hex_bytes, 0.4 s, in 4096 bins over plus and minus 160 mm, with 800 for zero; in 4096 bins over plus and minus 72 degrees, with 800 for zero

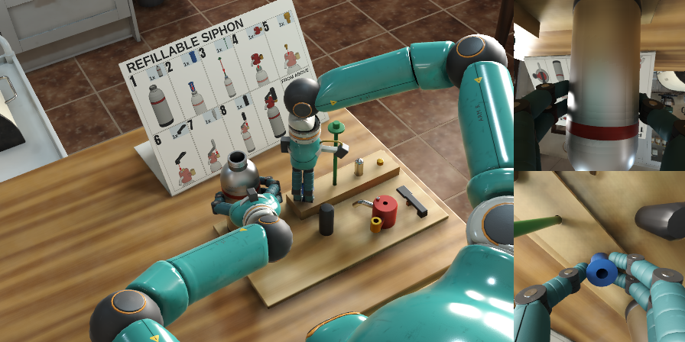R 39 1016 957, 1 100 0, -19 0 -98, 20, tips 0 -19 146, 12 18 147, -12 18 147. L -82 956 899, -22 44 87, -97 1 -26, 64, tips 0 45 145, 12 -36 147, -12 -36 146. Base. Camera 1916, -4 71 71, 100 6 0

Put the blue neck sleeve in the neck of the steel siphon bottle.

800800800800800800FD98008CF7B78007557D380075C7D18008008008008008009B0800800800800800800800800800800800800
